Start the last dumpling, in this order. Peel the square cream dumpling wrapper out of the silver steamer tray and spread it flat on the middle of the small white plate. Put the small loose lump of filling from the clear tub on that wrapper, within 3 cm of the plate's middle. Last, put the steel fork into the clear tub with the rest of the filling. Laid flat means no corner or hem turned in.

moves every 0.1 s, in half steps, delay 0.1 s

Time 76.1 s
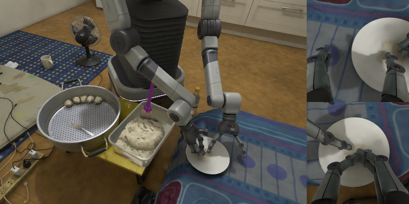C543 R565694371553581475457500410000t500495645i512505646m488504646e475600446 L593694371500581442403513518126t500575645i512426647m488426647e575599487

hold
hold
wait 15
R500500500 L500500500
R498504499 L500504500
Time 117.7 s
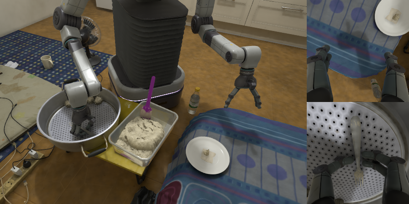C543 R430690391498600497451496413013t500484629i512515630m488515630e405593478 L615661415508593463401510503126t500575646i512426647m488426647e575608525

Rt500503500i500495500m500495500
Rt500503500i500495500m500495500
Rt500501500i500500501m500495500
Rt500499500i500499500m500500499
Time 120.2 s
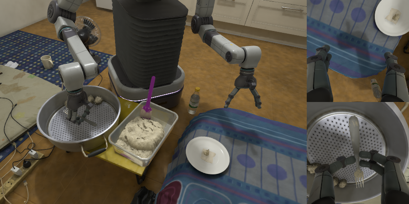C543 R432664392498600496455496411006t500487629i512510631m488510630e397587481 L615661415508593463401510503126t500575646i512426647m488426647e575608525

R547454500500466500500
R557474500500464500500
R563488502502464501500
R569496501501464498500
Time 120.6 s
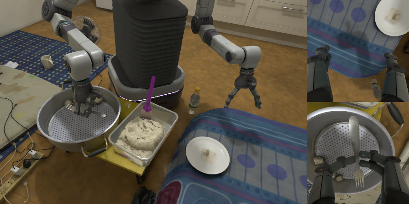C543 R443657392499600496479496402006t500487629i512510631m488510630e396586476 L615661415508593463401510503126t500575646i512426647m488426647e575608525

R570498500501464498500
R570498503500464500500
R569496501500464500500
R570498503498462499500
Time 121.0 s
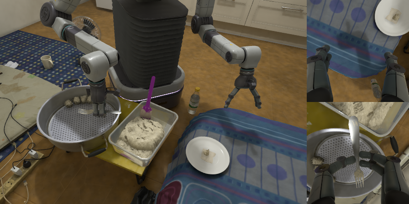C543 R456657391500600496503496400006t500487629i512510631m488510630e398587469 L615661415508593463401510503126t500575646i512426647m488426647e575608525

R569498501498464499500
R569498501501466498500
R570498503501464498500
R569500501500464500500
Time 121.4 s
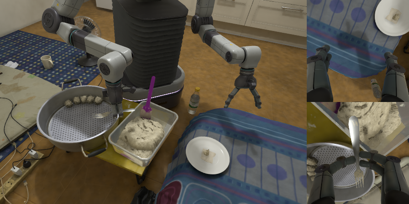C543 R474657391501600497534496406006t500487629i512510631m488510630e405591459 L615661415508593463401510503126t500575646i512426647m488426647e575608525

R567502500500464500500
R564510501498464499500
R559522501500468497500
R553540502501482498500
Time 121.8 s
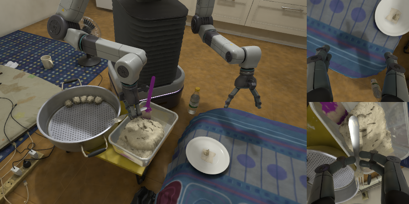C543 R488660391502600497559496419006t500487629i512510631m488510630e413594452 L615661415508593463401510503126t500575646i512426647m488426647e575608525

R548556503
R539558501
R527552500
R519538502
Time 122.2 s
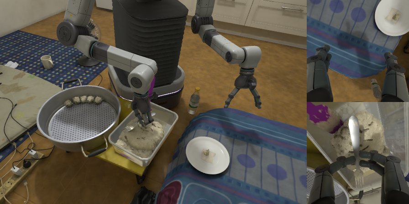C543 R498672391502600498562497422006t500487629i512510631m488510630e422598451 L615661415508593463401510503126t500575646i512426647m488426647e575608525

R513526502
R506512502
hold
hold
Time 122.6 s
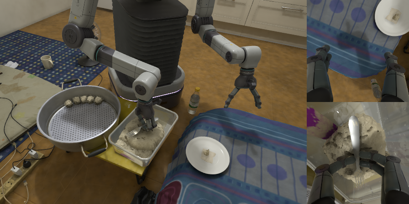C543 R500677391503600498562497422006t500487629i512510631m488510630e425599451 L615661415508593463401510503126t500575646i512426647m488426647e575608525

hold
R500496500
hold
hold
R500496500
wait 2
R500498500
R500502500
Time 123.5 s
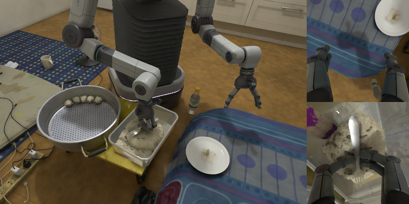C543 R500677391503600498562496422006t500487629i512510631m488510630e425599451 L615661415508593463401510503126t500575646i512426647m488426647e575608525

R500506500
R499508502
R499508502
R500508500
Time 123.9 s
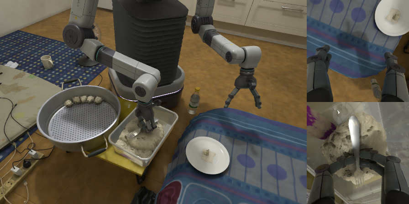C543 R500680391503600498562497422006t500487629i512510631m488510630e425600451 L615661415508593463401510503126t500575646i512426647m488426647e575608525

R500508500
R500496500
hold
hold
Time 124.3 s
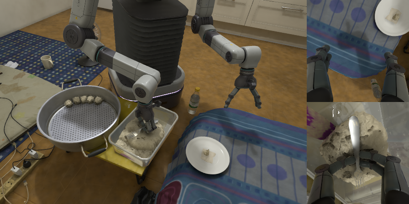C543 R500680391503600498562496422006t500487629i512510631m488510630e425600451 L615661415508593463401510503126t500575646i512426647m488426647e575608525

hold
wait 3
R500498503t500502499i500498499m500499499
Rt500497500i500503500m500504500
Rt500493500i500509500m500509500
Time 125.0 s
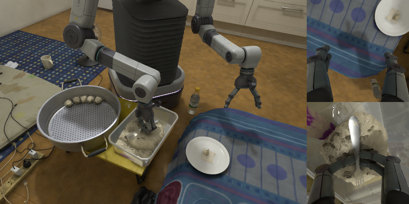C543 R500680391503600498562496422007t500486629i512511631m488510630e425600451 L615661415508593463401510503126t500575646i512426647m488426647e575608525

Rt500492501i500510500m500510500
Rt500492501i500509500m500510501
Rt500494501i500504500m500505501
Rm500502500
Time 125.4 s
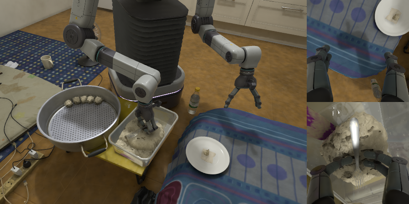C543 R500680391503600498562496422025t500478629i512521631m488521631e425600451 L615661415508593463401510503126t500575646i512426647m488426647e575608525

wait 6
R499498502t500500501
hold
hold
R500494500t500501500
R500478500
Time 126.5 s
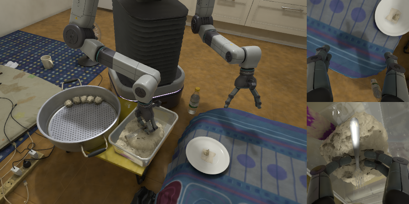C543 R500680391503600498562496422026t500478630i512521631m488521630e425600451 L615661415508593463401510503126t500575646i512426647m488426647e575608525

R500456500
R502430504497500500500
R508412509496500499500
R521406518489500492500
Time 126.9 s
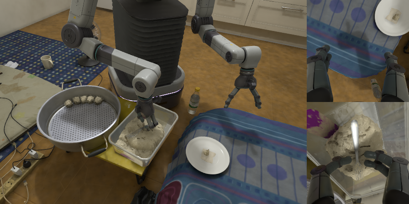C543 R501669392503600496562495422026t500478630i512521631m488521630e422599451 L615661415508593463401510503126t500575646i512426647m488426647e575608525

R531404528482500484500
R536408532480500483500
R537418530482500484500
R533432527482500487500
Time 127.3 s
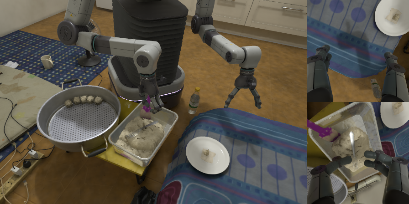C543 R508649397514598484561479424026t500478630i512521631m488521630e418598457 L615660415508593463401510503126t500575646i512426647m488426647e575608525

R526440522486500489500
R520454517490500490500m500499500
R515468514493500492500
R507484508
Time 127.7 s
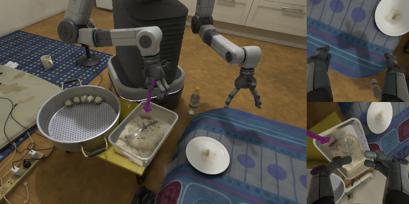C543 R513638401521594475559467426026t500478630i512521631m488521630e417598459 L615661415508593463401510503126t500575646i512426647m488426647e575608525

hold
hold
hold
hold
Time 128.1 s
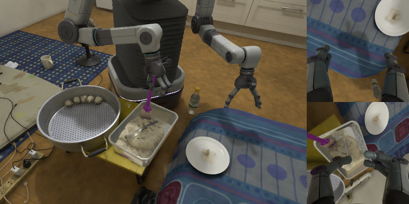C543 R514636401522594473558466426025t500478630i512521631m488520630e417599460 L615661415508593463401510503126t500575646i512426647m488426647e575608525

hold
hold
hold
hold
